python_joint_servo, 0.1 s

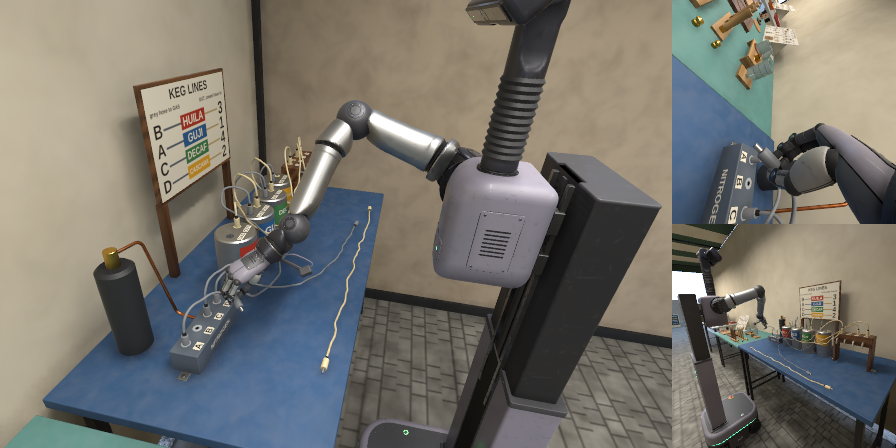R joints 112 15 41 104 10 26 -86, 538 63 183, 40 0 -92, 51 83 22, 9, tips 13 28 104, 20 51 106, 6 48 105, -8 36 47. Torso joints 811. Base. Camera 232 651 726, 13 -87 -48, -98 -18 5
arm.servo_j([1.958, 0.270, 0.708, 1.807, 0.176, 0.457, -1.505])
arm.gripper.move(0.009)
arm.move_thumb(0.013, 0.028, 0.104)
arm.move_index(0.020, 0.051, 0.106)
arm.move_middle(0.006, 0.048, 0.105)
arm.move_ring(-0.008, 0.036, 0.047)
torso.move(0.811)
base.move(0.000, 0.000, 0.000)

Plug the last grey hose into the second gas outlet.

arm.servo_j([1.934, 0.245, 0.691, 1.728, 0.051, 0.483, -1.617])
arm.gripper.move(0.000)
arm.move_thumb(0.014, 0.044, 0.099)
arm.move_index(0.018, 0.042, 0.102)
arm.move_middle(0.005, 0.040, 0.102)
